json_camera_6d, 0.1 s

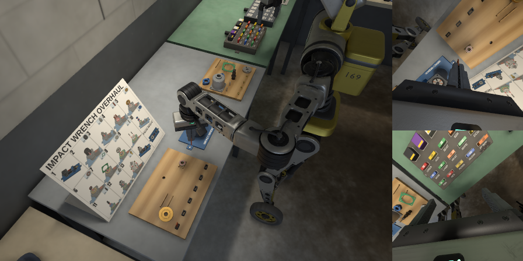R 376 -594 1383, 0 62 79, 81 -46 36, 110. L -18 23 938, 0 62 79, -98 16 -12, 2. Base. Camera 911, 0 -62 -79
{"right": {"position": [0.376, -0.594, 1.383], "rotation": [-0.585, -0.639, 0.499, 0.811, -0.459, 0.362], "gripper": 0.110}, "left": {"position": [-0.018, 0.023, 0.938], "rotation": [0.201, 0.771, -0.605, -0.980, 0.157, -0.125], "gripper": 0.002}, "base": [0.000, 0.000, 0.000]}

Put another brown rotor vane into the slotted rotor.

{"right": {"position": [0.376, -0.594, 1.382], "rotation": [-0.585, -0.639, 0.499, 0.811, -0.459, 0.363], "gripper": 0.110}, "left": {"position": [-0.014, -0.018, 0.970], "rotation": [0.342, 0.739, -0.581, -0.940, 0.269, -0.212], "gripper": 0.000}, "base": [0.000, 0.000, 0.000]}
